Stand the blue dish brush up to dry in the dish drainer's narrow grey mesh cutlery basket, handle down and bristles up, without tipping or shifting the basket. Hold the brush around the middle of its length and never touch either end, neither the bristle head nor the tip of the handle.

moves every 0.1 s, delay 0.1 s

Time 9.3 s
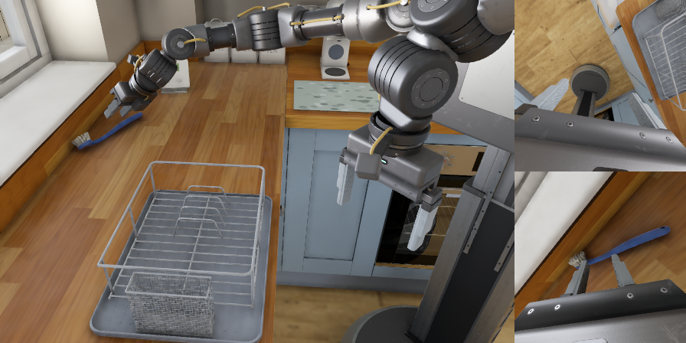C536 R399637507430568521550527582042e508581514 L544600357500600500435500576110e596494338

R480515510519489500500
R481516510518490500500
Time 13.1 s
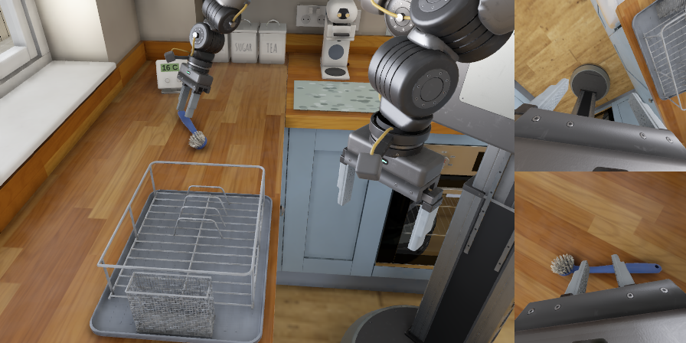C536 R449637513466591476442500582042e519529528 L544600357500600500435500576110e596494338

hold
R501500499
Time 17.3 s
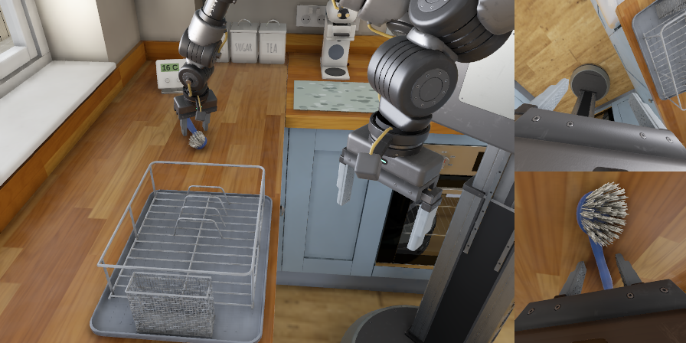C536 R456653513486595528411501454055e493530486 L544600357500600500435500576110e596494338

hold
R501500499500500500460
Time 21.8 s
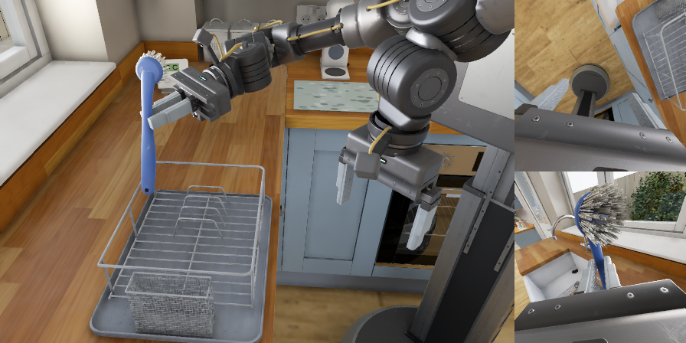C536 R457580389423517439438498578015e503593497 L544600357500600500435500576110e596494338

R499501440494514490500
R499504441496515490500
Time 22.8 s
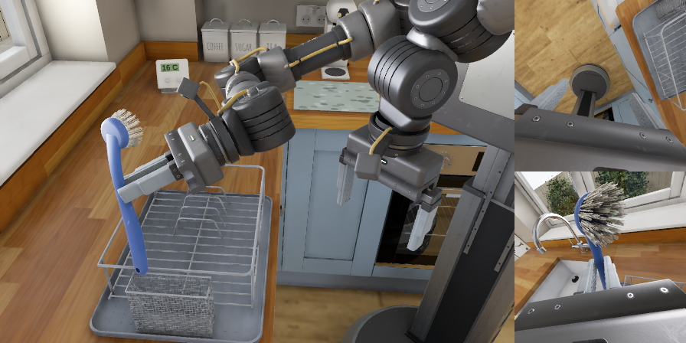C536 R455587358412531464466511593015e495590452 L544600357500600500435500576110e596494338

hold
R502504500
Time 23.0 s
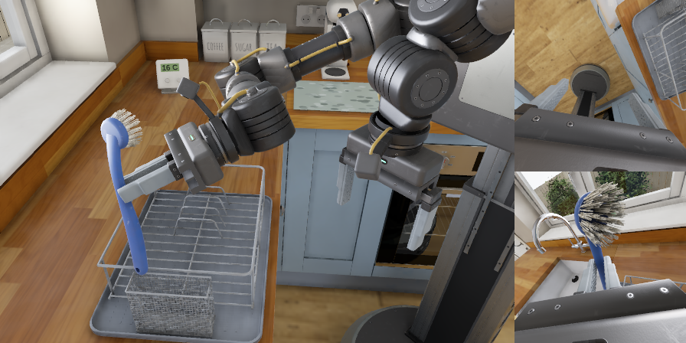C536 R455587358412531464466511593015e495590452 L544600357500600500435500576110e596494338

R502510501
R502519501499499501500
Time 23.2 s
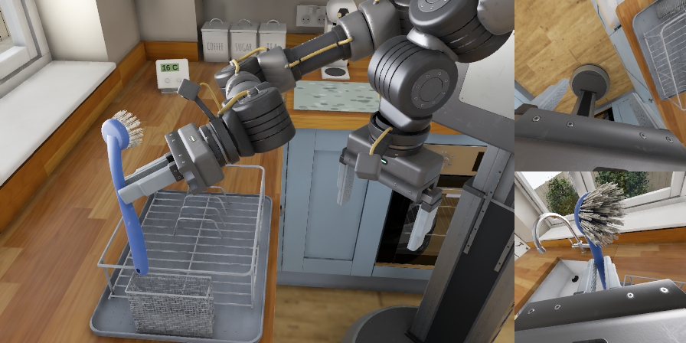C536 R456588358412531464466512593015e494589453 L544600357500600500435500576110e596494338

R501526501
R500532500
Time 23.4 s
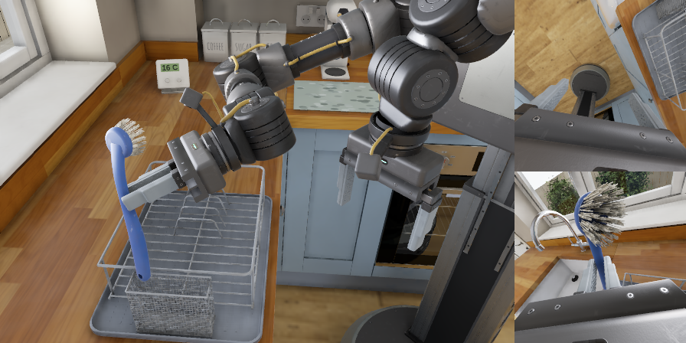C536 R456593358412529463465512593015e493586455 L544600357500600500435500576110e596494338

R500535499500500499500
R499538498
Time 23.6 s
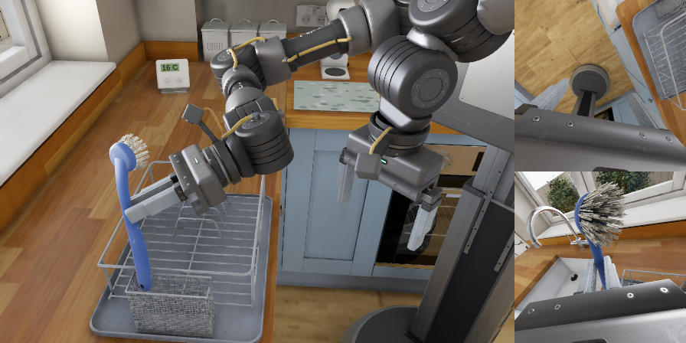C536 R456600358412530463465512593015e492583455 L544600357500600500435500576110e596494338

R498537498
R498533498
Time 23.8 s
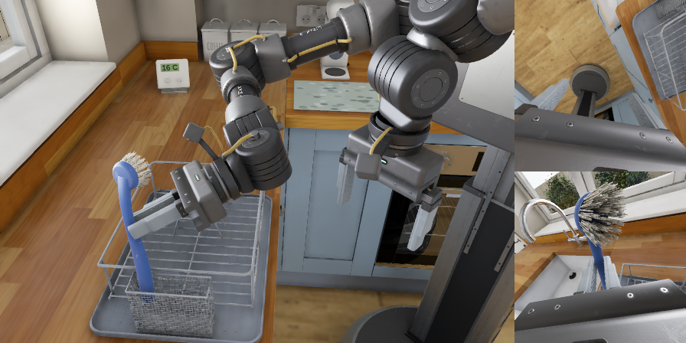C536 R456605357412530463465512593015e492583454 L544600357500600500435500576110e596494338

R498528498
R499522498
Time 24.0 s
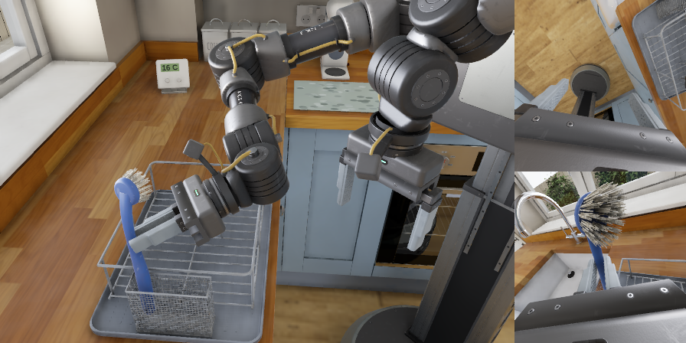C536 R455612357412530463465512593015e491581452 L544600357500600500435500576110e596494338

R499516499
R500508500
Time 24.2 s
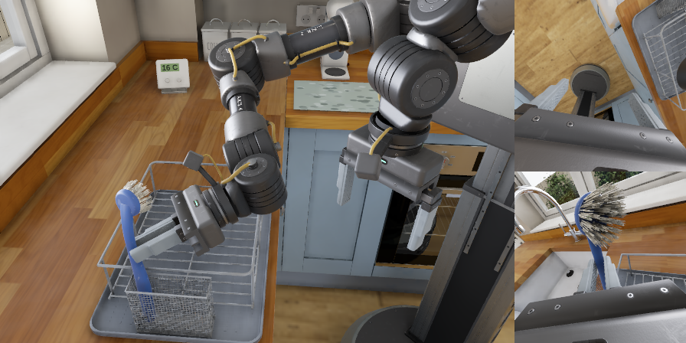C536 R455616357412530463465512593015e492581451 L544600357500600500435500576110e596494338

hold
hold
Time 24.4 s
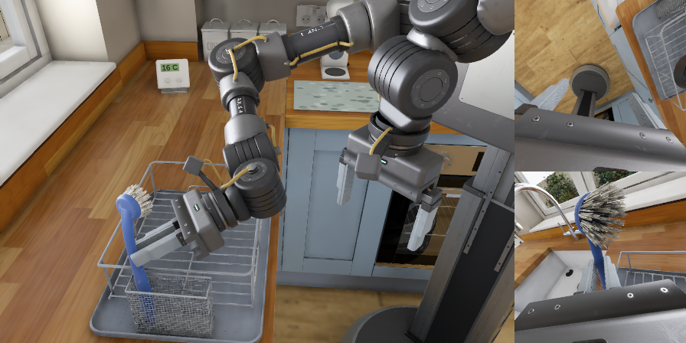C536 R454617357412530463465512593015e492581451 L544600357500600500435500576110e596494338

hold
R500500500500500500529
hold
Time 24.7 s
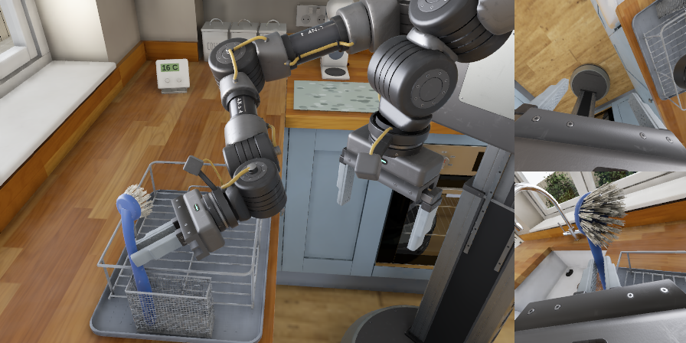C536 R454617357412530463465512593015e492581451 L544600357500600500435500576110e596494338

hold
hold
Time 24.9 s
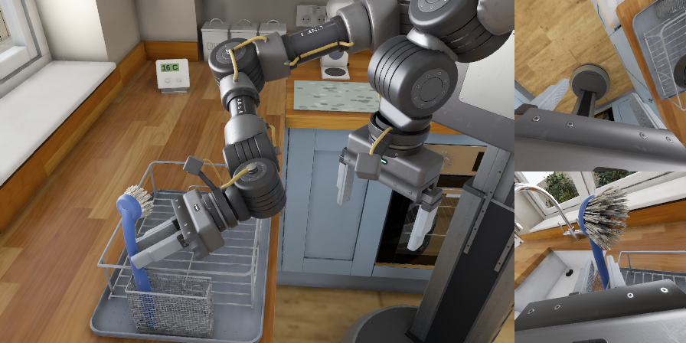C536 R454617357412530463465512593032e492581451 L544600357500600500435500576110e596494338

hold
hold
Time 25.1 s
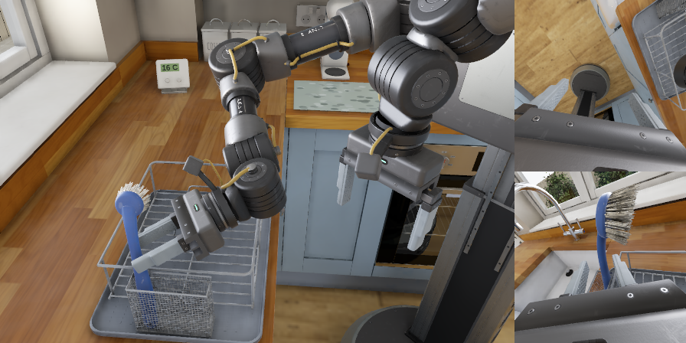C536 R454617357412530463465512593044e492581451 L544600357500600500435500576110e596494338

R505498502
R513495505
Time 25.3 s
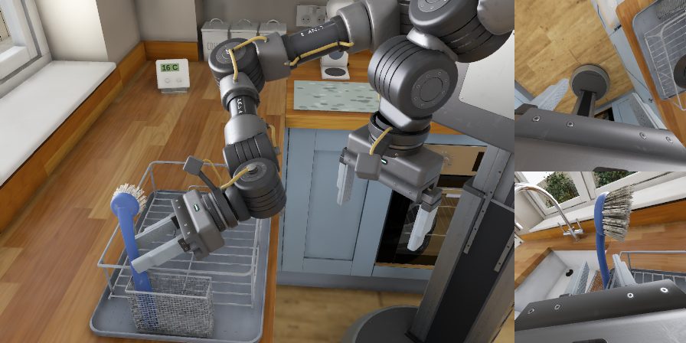C536 R454617357412530463465512593044e492581451 L544600357500600500435500576110e596494338

R525491510500500500540
R537488515500500500540
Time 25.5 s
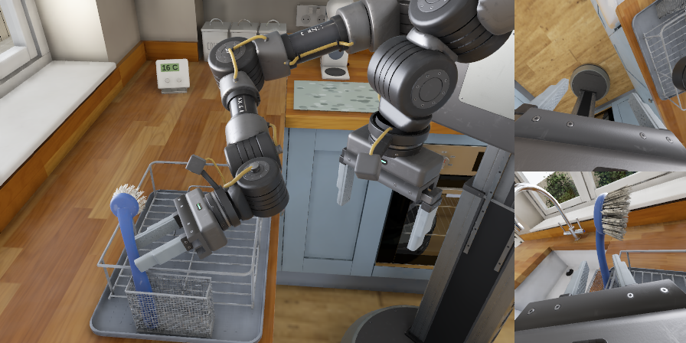C536 R457616358412530463465512593044e491578451 L544600357500600500435500576110e596494338

R545485518500500500540
R550484521500500500540e495462488
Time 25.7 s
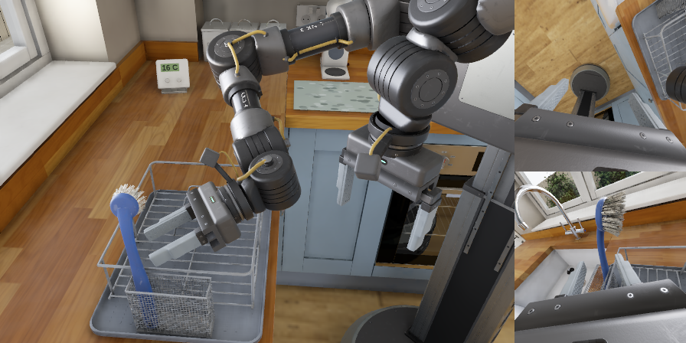C536 R465614361412530463465512593068e490572451 L544600357500600500435500576110e596494338

R547485520500501500535e498468485
R540487517e499478487
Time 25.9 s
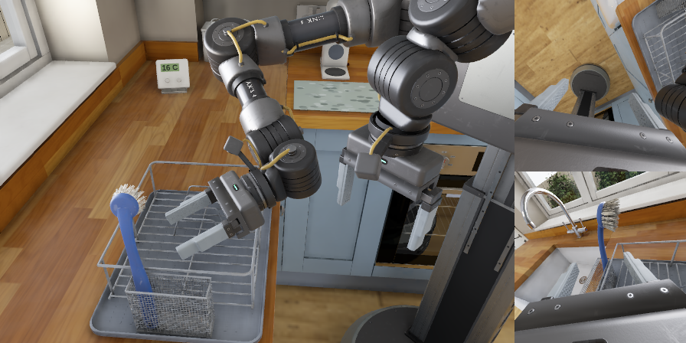C536 R474610365412530462465513593097e489565448 L544600357500600500435500576110e596494338

R527491511
R514496506
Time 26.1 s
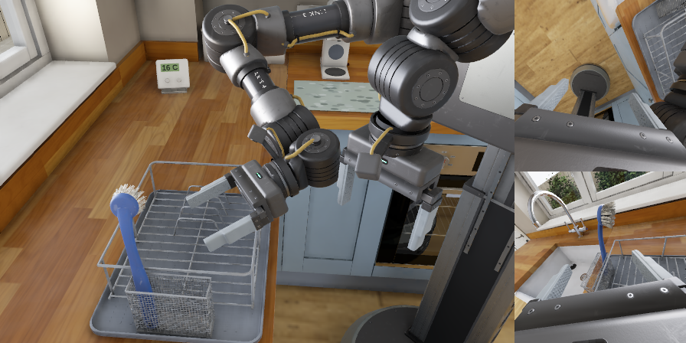C536 R481608368412530463465513593110e489563446 L544600357500600500435500576110e596494338

hold
hold
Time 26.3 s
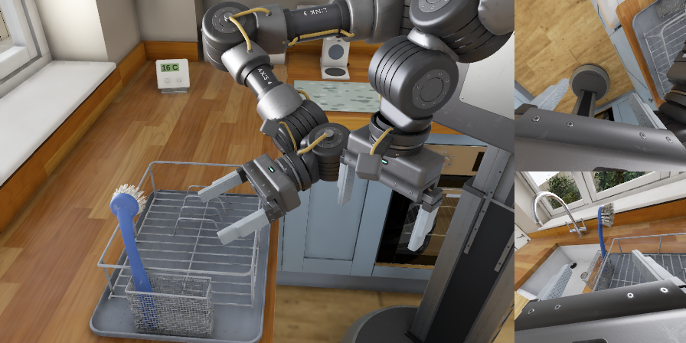C536 R483607369412530463465513593110e489563446 L544600357500600500435500576110e596494338

hold
hold
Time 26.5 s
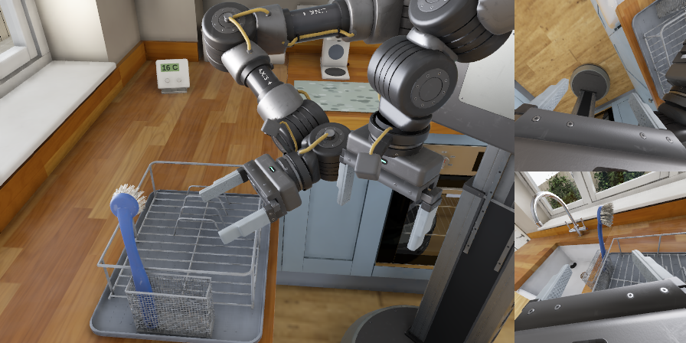C536 R483608369412530463466513593110e489563446 L544600357500600500435500576110e596494338

hold
hold
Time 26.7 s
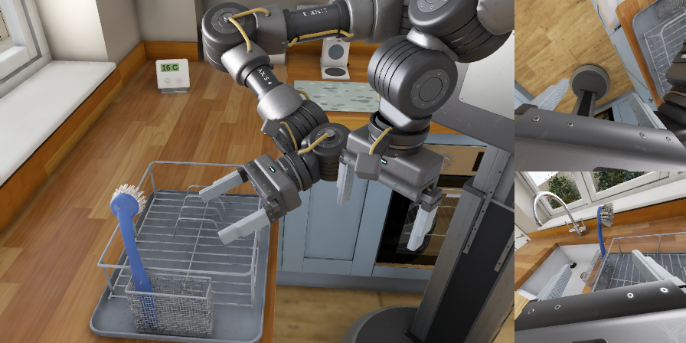C536 R483608369412530463466513593110e489563446 L544600357500600500435500576110e596494338

hold
hold
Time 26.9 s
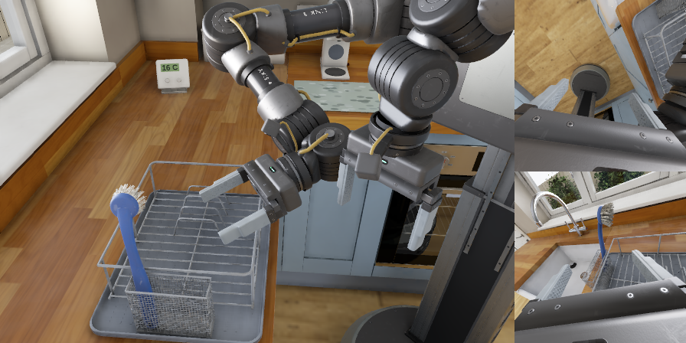C536 R483608369412530463466513593110e489563446 L544600357500600500435500576110e596494338

hold
hold
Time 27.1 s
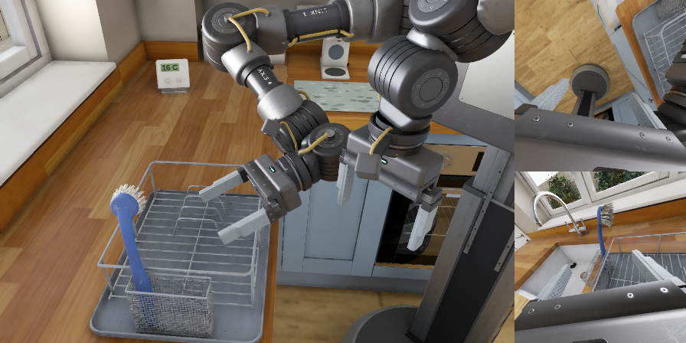C536 R483608369412530463466513593110e489563446 L544600357500600500435500576110e596494338

done
